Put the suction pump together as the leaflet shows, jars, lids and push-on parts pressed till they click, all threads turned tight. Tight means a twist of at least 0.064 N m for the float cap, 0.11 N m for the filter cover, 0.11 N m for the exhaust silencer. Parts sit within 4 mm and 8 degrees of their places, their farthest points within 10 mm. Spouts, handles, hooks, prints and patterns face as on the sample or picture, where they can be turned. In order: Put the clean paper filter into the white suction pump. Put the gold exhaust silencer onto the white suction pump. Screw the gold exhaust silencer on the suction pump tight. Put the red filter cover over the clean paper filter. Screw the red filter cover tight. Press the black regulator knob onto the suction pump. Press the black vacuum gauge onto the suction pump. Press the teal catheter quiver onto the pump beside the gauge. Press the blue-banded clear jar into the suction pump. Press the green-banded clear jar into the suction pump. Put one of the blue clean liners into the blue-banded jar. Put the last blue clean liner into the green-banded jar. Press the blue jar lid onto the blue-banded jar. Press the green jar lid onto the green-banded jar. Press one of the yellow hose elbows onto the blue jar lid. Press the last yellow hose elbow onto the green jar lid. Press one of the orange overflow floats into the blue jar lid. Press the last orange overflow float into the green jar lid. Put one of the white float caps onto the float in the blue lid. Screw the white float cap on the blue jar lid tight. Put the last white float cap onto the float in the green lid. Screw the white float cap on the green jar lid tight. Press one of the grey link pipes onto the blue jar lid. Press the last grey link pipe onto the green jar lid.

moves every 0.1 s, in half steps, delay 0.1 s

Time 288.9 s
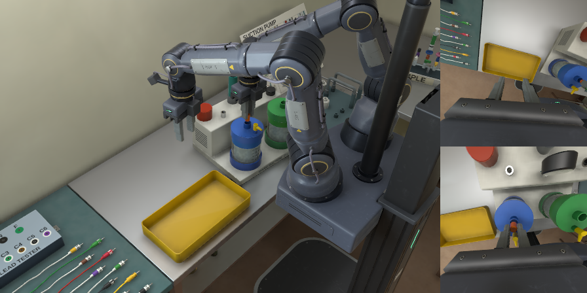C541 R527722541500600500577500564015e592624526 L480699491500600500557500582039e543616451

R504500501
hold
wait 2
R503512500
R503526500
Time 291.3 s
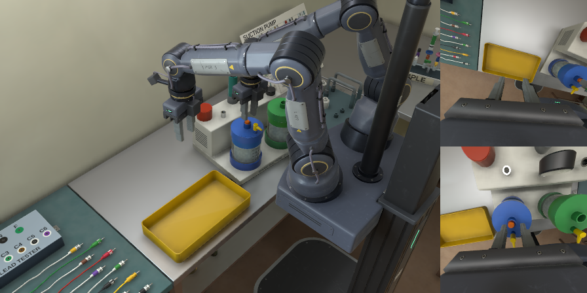C541 R529722544500600500577500564028e594622528 L480699491500600500557500582039e543616451

R561492579
R566496585500498500500e534480541
R567498587
R567500587
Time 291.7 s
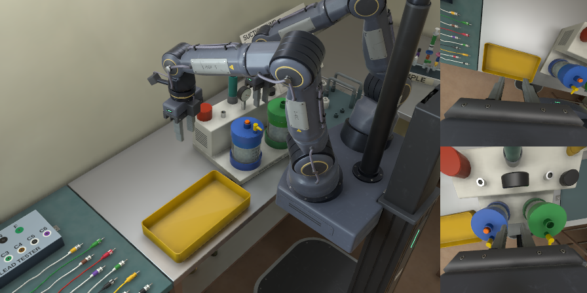C541 R542721562500600500576500565028e602617537 L481699491501600500557500582039e543616451

R566502588
R568504590
R567506587
R567506587
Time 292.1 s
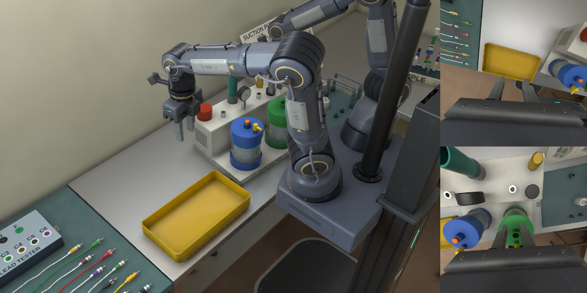C541 R556722581500600500576500565028e608615549 L480699491501600500557500582039e543616451

R567508587e515498540
R567512587
R566512585
R568514590
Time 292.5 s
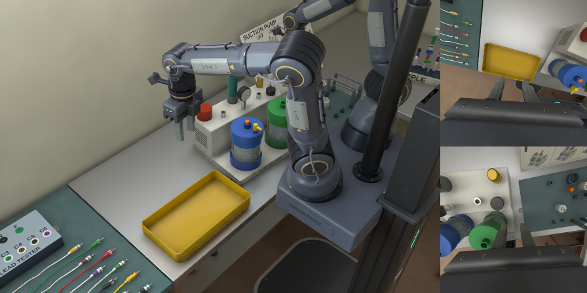C541 R570724600500600500576500565028e612615558 L481699491500600500557500582039e543616451

R566518588
R566522585
R564524584
R563528583
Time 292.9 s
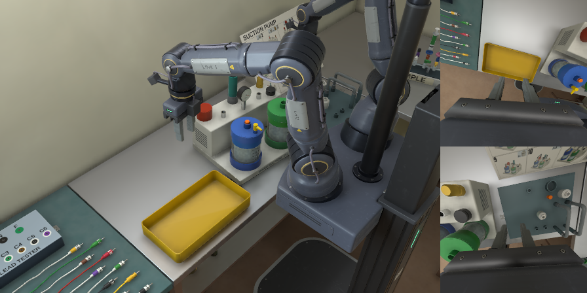C541 R584729619500600500576500565028e613618570 L481699491500600500557500582039e543616451

R563536583e487528560
R558542579e485534562
R557552575e487542569
R554564569
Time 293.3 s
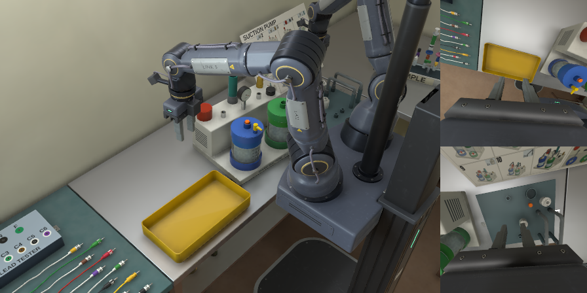C541 R597737637500600500576500565028e610625584 L481699491500600500557500582039e543616451

R541580553501498501500
R529592537
R517588517
R507580504
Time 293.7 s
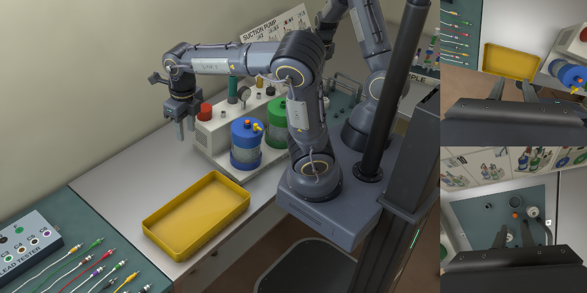C541 R605756647500600499575501566028e608638599 L481698491500600500557500582039e543616451

R500558500
R500536500
R501516499
hold
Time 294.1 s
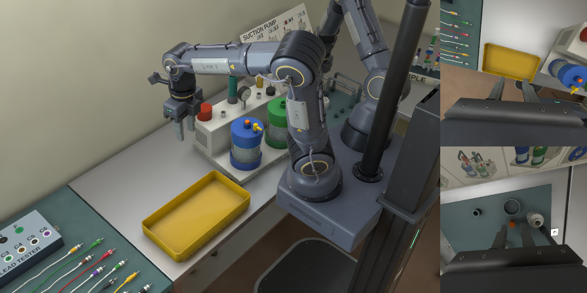C541 R605767648500600500576500566028e607643604 L481698491500600500557500582039e543616451

R500498497
hold
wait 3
R500498497
hold
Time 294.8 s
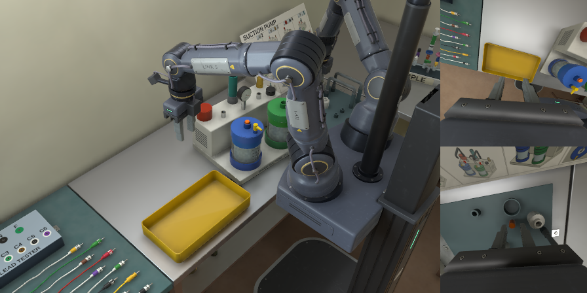C541 R605767648500600500575500566028e607643604 L481699491500600500557500582039e543616451

hold
hold
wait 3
R500510497
R500520494
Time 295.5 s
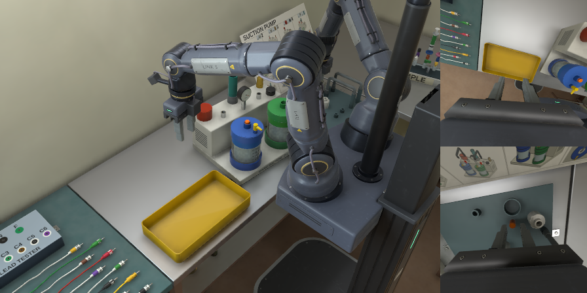C541 R605768647500600500576500566028e607644605 L481698491500600500557500582039e543616451

R501524496
R503520497
R501512499
hold
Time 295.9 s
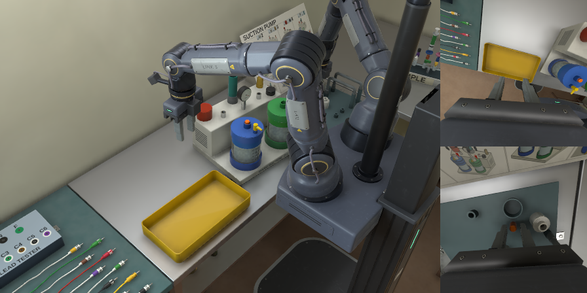C541 R605772647500600500575500566028e606647607 L481699491500600500557500582039e543616451

hold
R501498499500500500497
R501498499500500500496
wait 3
R501498499500500500497
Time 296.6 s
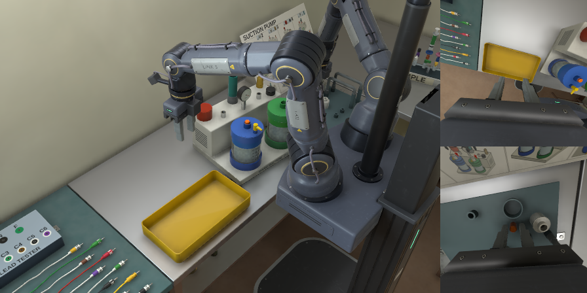C541 R605772647500600500575500566024e606647607 L481699491500600500557500582039e543616451

hold
R501498499500500500497
hold
R501500499500500500497
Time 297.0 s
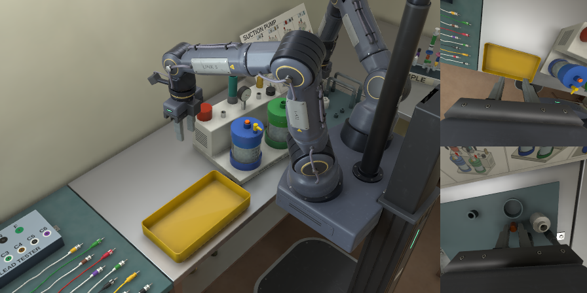C541 R605772647500600500575500566018e606646606 L481699491500600500557500582039e543616451

hold
R501500499500500500497
hold
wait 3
R501482499
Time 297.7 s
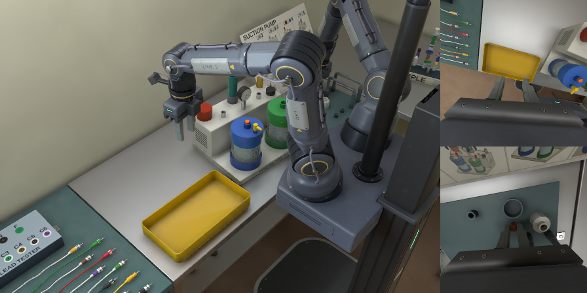C541 R605772647500600500575500566015e606646606 L481699491500600500557500582039e543616451

R501464499
R498456496
R492456485
R479452463e486460455
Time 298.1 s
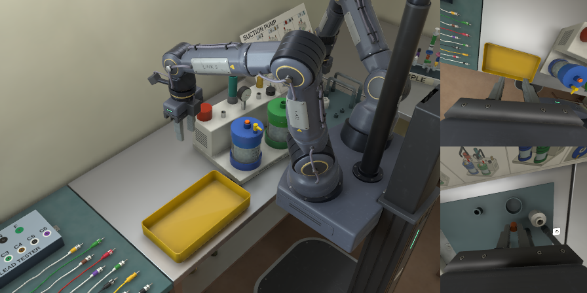C541 R604764646500600500575500566015e607640602 L481698491500600500557500582039e543616451

R468446440500502500500
R459442426
R454440419
R454442416
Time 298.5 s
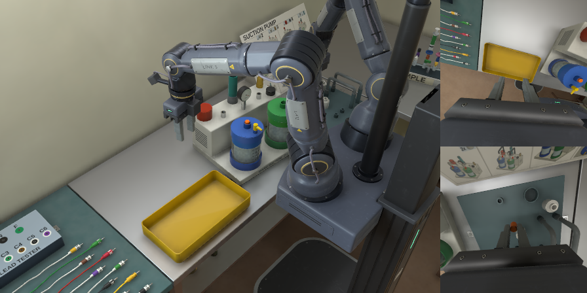C541 R595752631500600500576500565015e605629586 L481699491500600500557500582039e543616451

R452444415
R452444415
R452442415
R451442414
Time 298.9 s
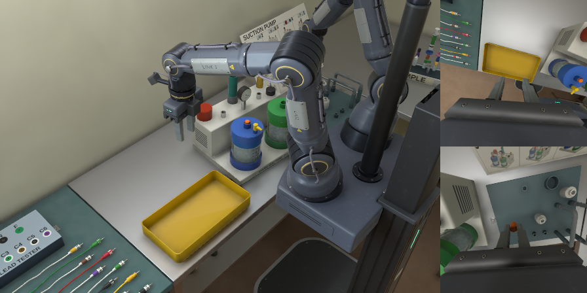C541 R585739612500600500576500565015e607619568 L481699491500600500557500582039e543616451

R452446415e515474420
R452446415e517480424
R449446412e526482432
R451446411
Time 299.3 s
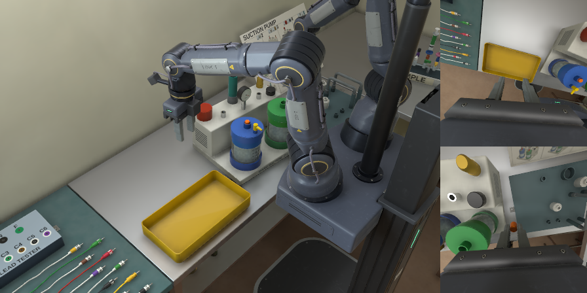C541 R574727593500600500576500565015e612614552 L481699491501600500557500582039e543616451

R452448412
R453452418
R456458423
R467470438
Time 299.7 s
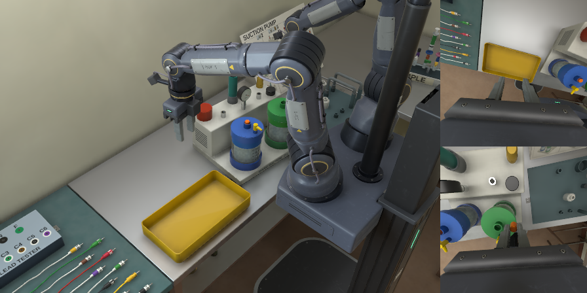C541 R563717575500600500576500565015e617613541 L481699491501600500557500582039e543616451

R478484456500502500500
R487506475
R497526489
R503534497e473506495
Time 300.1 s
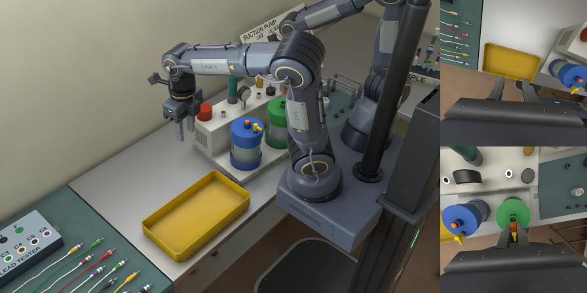C541 R559718569500600501577499564015e615613538 L481699491500600500557500582039e543616451

R503532500e474506496
R503518500e484504500
R503506500e496502502
Re501502501
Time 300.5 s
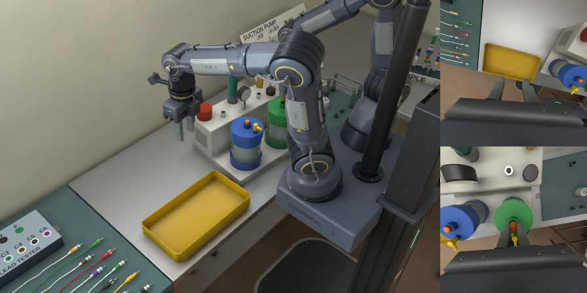C541 R559722569500600500577500564015e611614537 L480699491500600500557500582039e543616451

hold
hold
hold
R504498501
hold
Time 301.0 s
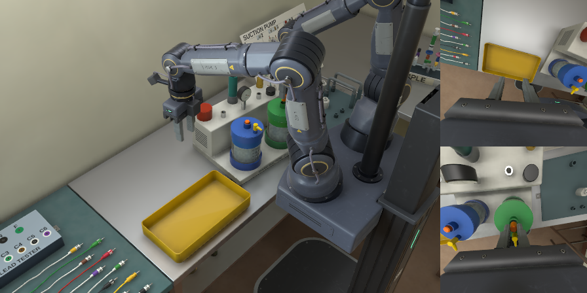C541 R559722569500600500577500564015e611614537 L480699491500600500557500582039e543616451

hold
hold
R503500500
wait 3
R503512497
R503526497
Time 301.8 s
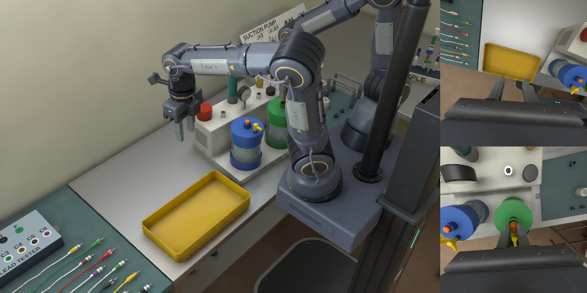C541 R560724569500600500577500564015e611614538 L481699491500600500557500582039e543616451

R501530499
R503526500
R503516500
hold
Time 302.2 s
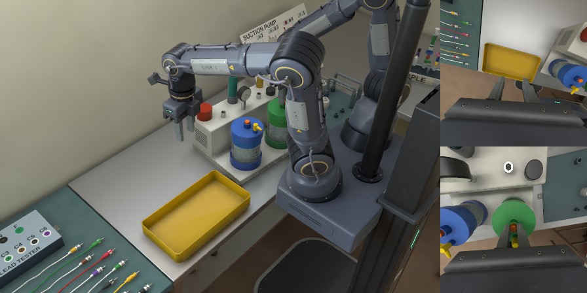C541 R559729569500600500577500564015e607616538 L480699491500600500557500582039e543616451

hold
hold
R503502500500500500513
hold
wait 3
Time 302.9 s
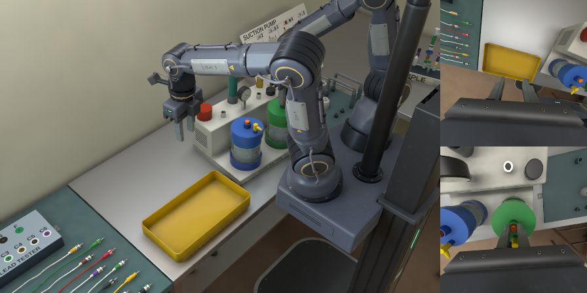C541 R560729569500600500577500564021e607616538 L481699491500600500557500582039e543616451

hold
hold
hold
hold
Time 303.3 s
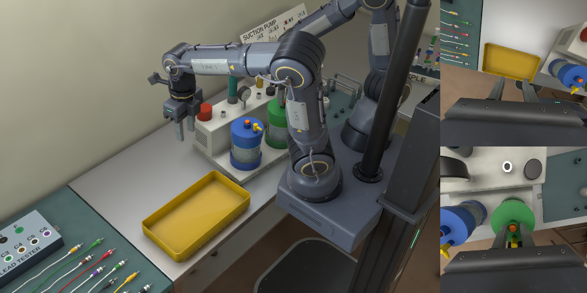C541 R560729569500600500577500564027e607616538 L481699491500600500557500582039e543616451

R501484499
R501468499
R503466500500498500500
R504476501500494500503
